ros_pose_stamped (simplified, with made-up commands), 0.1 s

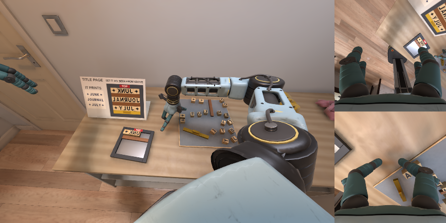R 424 -302 64, 0 1 -100, 19 -98 -1, 32, tips 19 -24 131, 19 24 131, -19 94 114, -19 -94 114. L 564 169 382, 0 0 -100, 0 -100 0, 112, tips 19 66 131, 19 -66 131, -19 -66 131, -19 66 131. Base. Head -36 50. Camera 116 -46 600, 52 -38 -77, -59 -81 0
right_pose: {position: {x: 0.4238, y: -0.3020, z: 0.0637}, orientation: {x: -0.996, y: -0.094, z: -0.002, w: 0.004}}
right_gripper: {position: 0.0323}
right_thumb: {thumb_x: 0.0186, thumb_y: -0.0242, thumb_z: 0.1309}
right_index: {index_x: 0.0186, index_y: 0.0243, index_z: 0.1312}
right_middle: {middle_x: -0.0186, middle_y: 0.0940, middle_z: 0.1135}
right_ring: {ring_x: -0.0186, ring_y: -0.0940, ring_z: 0.1135}
left_pose: {position: {x: 0.5635, y: 0.1689, z: 0.3816}, orientation: {x: -1.000, y: 0.000, z: 0.001, w: 0.000}}
left_gripper: {position: 0.1117}
left_thumb: {thumb_x: 0.0186, thumb_y: 0.0661, thumb_z: 0.1310}
left_index: {index_x: 0.0186, index_y: -0.0661, index_z: 0.1310}
left_middle: {middle_x: -0.0186, middle_y: -0.0661, middle_z: 0.1310}
left_ring: {ring_x: -0.0186, ring_y: 0.0661, ring_z: 0.1310}
base: {forward: 0.0000, left: 0.0000, turn_left: 0.000}
head: {pan: -0.629, tilt: 0.873}

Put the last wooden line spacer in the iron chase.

right_pose: {position: {x: 0.4108, y: -0.3695, z: 0.0629}, orientation: {x: -1.000, y: 0.015, z: 0.001, w: 0.001}}
right_gripper: {position: 0.0322}
right_thumb: {thumb_x: 0.0186, thumb_y: -0.0249, thumb_z: 0.1317}
right_index: {index_x: 0.0186, index_y: 0.0248, index_z: 0.1309}
right_middle: {middle_x: -0.0186, middle_y: 0.0942, middle_z: 0.1133}
right_ring: {ring_x: -0.0186, ring_y: -0.0942, ring_z: 0.1133}
left_pose: {position: {x: 0.5636, y: 0.1688, z: 0.3816}, orientation: {x: -1.000, y: 0.000, z: 0.000, w: 0.000}}
base: {forward: 0.0000, left: -0.0001, turn_left: 0.000}
